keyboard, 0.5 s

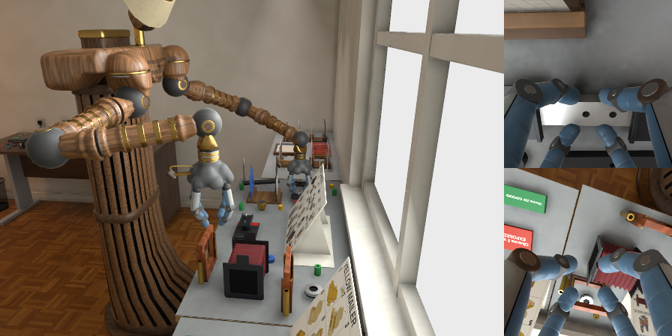R -126 515 999, 0 100 0, 58 0 81, 44, tips 0 -32 179, 32 0 179, 0 32 179, -32 0 179. L 238 812 1871, 0 100 0, -60 0 80, 46, tips 0 33 178, 31 4 176, -4 -32 177, -33 -4 177. Base. Camera 835, -1 34 94, 100 2 0

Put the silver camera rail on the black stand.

R> x1 L> a2 r53 s3 e4 x15 thumb -1 0 0 index 0 -3 0 middle 2 1 -1 ring 0 4 -1
